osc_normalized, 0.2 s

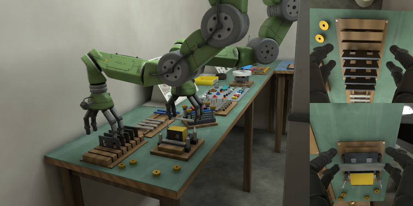R 312 -20 105, 0 0 -100, -100 -1 0, 90, tips 18 -53 146, 18 53 146, -18 54 147, -18 -53 146. L 526 211 100, -1 0 -100, 100 0 -1, 106, tips 18 61 147, 18 -61 147, -18 -61 147, -18 61 147. Base. Camera -119 898 464, 50 -82 -28, -86 -50 -7

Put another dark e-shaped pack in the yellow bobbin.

[0.004, 0.006, -0.127, 0.000, 0.000, 0.000, -0.44, 0.000, 0.000, 0.000, 0.000, 0.000, 0.000, 0.000, 0.000, 0.000, 0.000, 0.000, 0.000, 0.003, 0.001, -0.002, 0.000, 0.000, 0.000, -0.68, 0.000, 0.000, 0.000, 0.000, 0.000, 0.000, 0.000, 0.000, 0.000, 0.000, 0.000, 0.000, 0.000, 0.000, 0.000]
